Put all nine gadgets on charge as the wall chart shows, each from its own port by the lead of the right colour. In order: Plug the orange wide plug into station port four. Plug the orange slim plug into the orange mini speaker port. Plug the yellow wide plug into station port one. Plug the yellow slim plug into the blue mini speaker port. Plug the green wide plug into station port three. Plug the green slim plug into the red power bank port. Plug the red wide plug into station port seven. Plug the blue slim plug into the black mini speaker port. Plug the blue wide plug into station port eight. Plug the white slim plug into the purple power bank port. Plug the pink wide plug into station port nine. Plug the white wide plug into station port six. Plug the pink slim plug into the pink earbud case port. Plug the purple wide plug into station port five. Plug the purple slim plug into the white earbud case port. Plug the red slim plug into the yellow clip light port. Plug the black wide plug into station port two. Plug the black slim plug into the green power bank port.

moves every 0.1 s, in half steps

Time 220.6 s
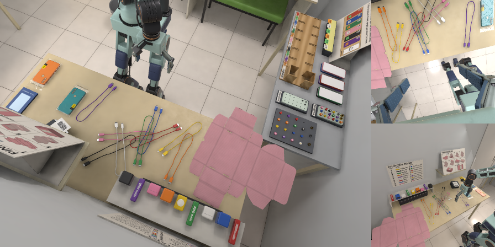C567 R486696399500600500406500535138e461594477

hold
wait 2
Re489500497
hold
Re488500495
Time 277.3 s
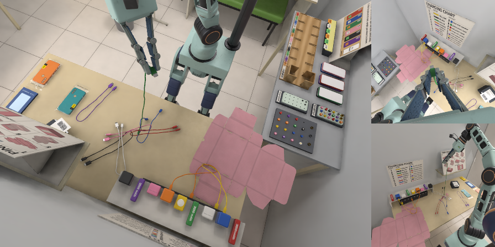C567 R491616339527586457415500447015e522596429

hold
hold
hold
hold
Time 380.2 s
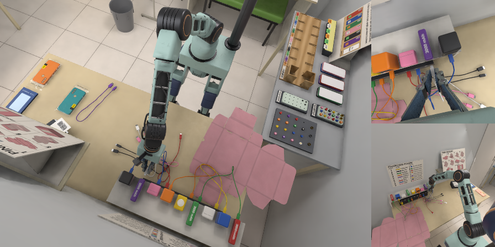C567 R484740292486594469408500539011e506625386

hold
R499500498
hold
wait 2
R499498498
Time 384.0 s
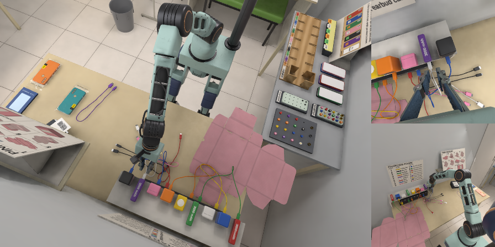C567 R482735293485594469410500544021e506623387

R485498571499556498500
R483506567500568500500
R482516557500574500500
R483518554500576500500
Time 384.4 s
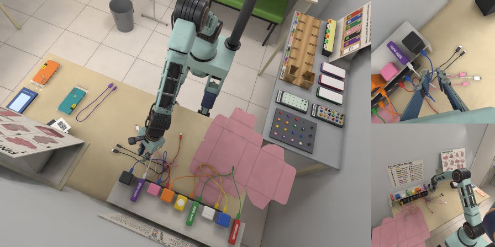C567 R478737308472594479443502582021e518616388

R481518555500576500500
R480518553500576500500e528510477
R481520555502576499500
R483520554500574500500
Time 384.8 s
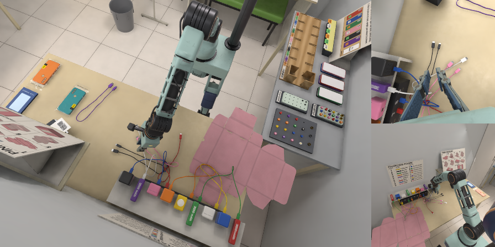C567 R473741320466594497497502600021e525618383

R483520551500574500500
R483524551500574500500
R484530548500574500500
R485536546500576500500
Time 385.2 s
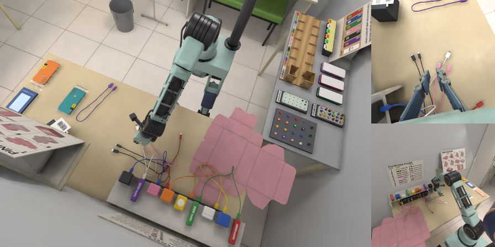C567 R470747330470594516551502586021e526623377

R487546538500572500500
R490562531500562500500
R494566522500546500500
R496554509500522500500
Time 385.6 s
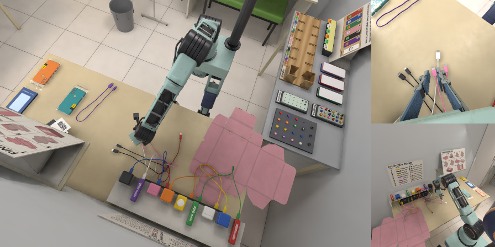C567 R468759336480594527581501558021e523634370

R499536503
R500520500
R500510500
hold
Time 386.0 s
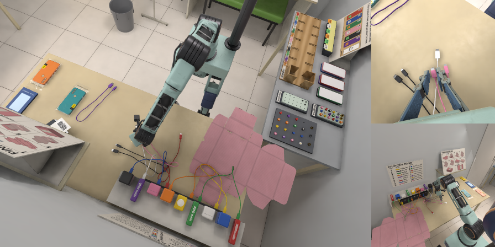C567 R468763336480594527582501558021e522638368

R500500500
hold
hold
R492502507
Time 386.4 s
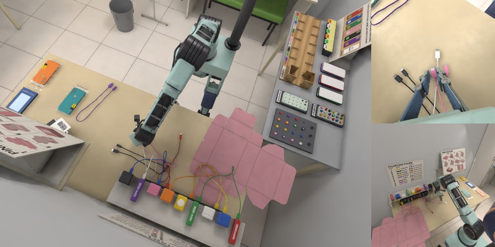C567 R468764336480594526581501558021e522638368

R483506514502500499500
R476510523e475506505
R476514523502500499500
R482514517
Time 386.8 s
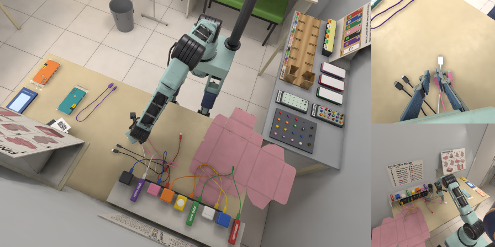C567 R463766341480594528581500558021e518639369

R489512509
R496508505
hold
R500500500
hold
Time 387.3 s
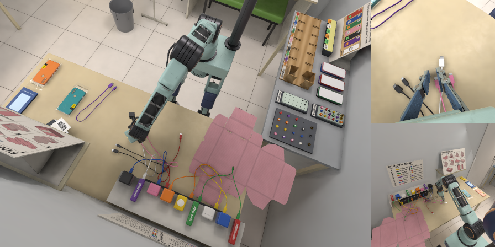C567 R462767342480594528581500558021e517640369

hold
R500504500
R498510501
R498512501500502500500
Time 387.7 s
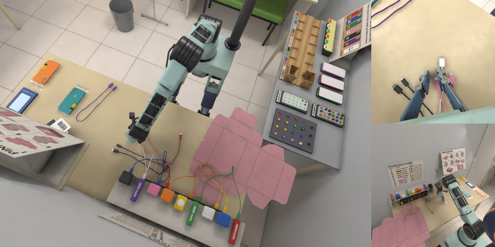C567 R462769342480594528581500558021e517640369

R500510500
R500510500
R501512502
R499512503
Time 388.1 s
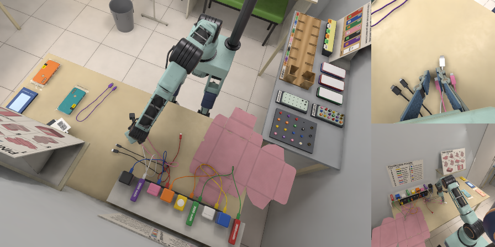C567 R462770342480594528582500557021e516642368

R500500500
hold
hold
hold
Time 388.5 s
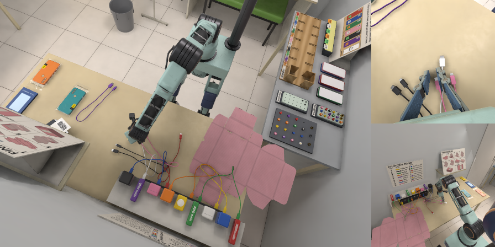C567 R462770342480594528582500557021e516642368

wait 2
R504500502
R509498504
R512498497
R510498490
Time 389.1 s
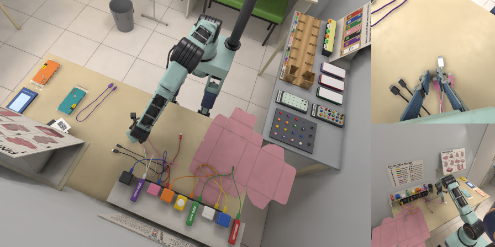C567 R463770342480594528582500557021e517641368

R512500484
R516500479
R517500477
R515502478
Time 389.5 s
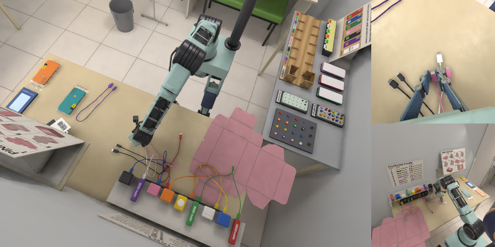C567 R466770338480594528582500557021e519642367

R511500480
R512500484
R506500490
R501500497
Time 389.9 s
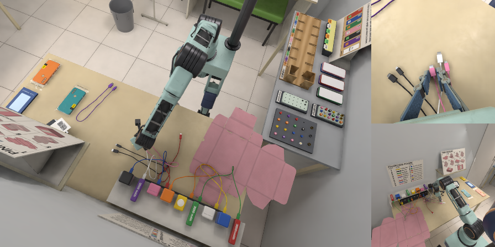C567 R469770334480594528582500557021e521643366

hold
hold
hold
hold
R498502501500496500500
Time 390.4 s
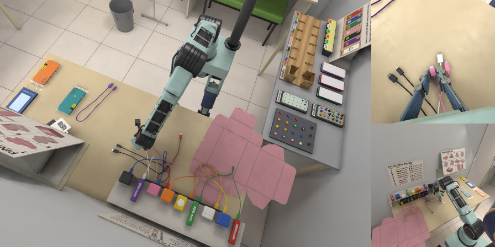C567 R469770334480594528582500557021e521643366

R498502501500492500479
hold
hold
R500500500500498500500
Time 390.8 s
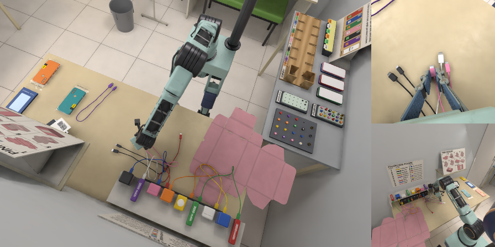C567 R468770335479594527580500560015e521643366

hold
hold
R503476501500494500500
R505450501500484500500
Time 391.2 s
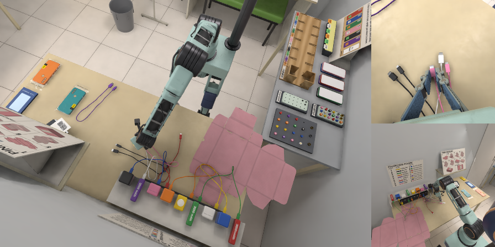C567 R468768335479594527578500562015e521641367

R511432496502462499500
R516424488503440501500
R519424485503430501500
R522430483502430499500
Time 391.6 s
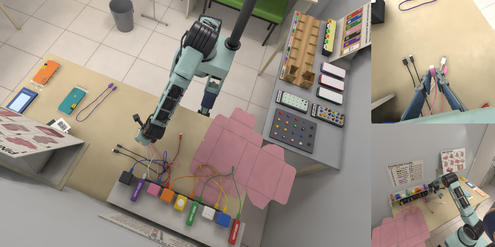C567 R472753333470594516548500588015e527626375

R524436477502428499500e509436555
R528442472502428499500
R533448465502428499500
R539458459502428499500
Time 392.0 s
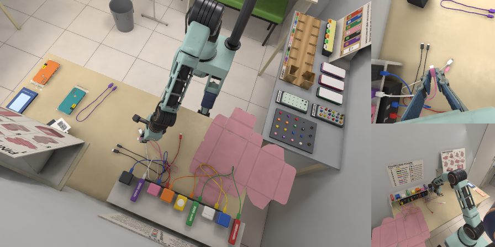C567 R478739327466594498494500600015e529614386

R542470453502428499500
R542482453501428497500
R544490449499426498500
R544496444499428498500
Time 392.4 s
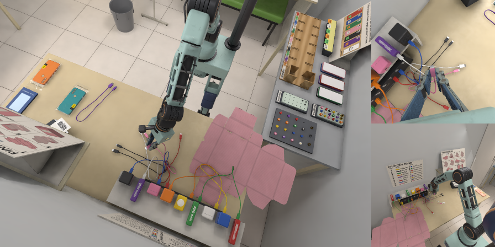C567 R487735317472594481443499582015e526610392

R539506431500430500500
R530520420502436499500
R513546414501448497500
R492568419499462498500
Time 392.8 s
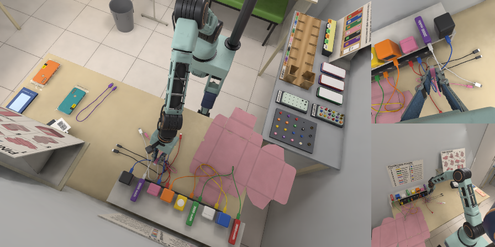C567 R494739300484594472412499547015e516617387

R484582445497480499500
R484582472497492499500
R488558491
R492534498
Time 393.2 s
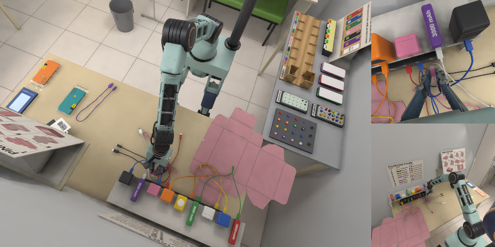C567 R491755292488594469407500538015e510630379

R495516499
R494512497
R494510497
R496508500
